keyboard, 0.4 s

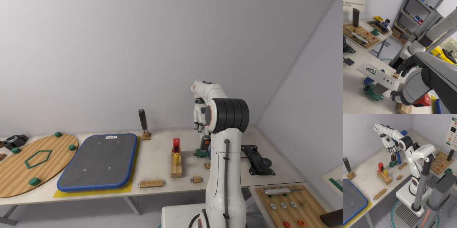R 216 559 520, 4 100 -3, 8 -3 -100, 63, tips 22 24 177, 34 108 179, 8 109 178, -14 59 87, -31 55 80. Base. Camera 1566, 0 62 79, 100 0 0

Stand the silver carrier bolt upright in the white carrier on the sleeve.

> r7 ring 0 -1 2 little 1 0 1
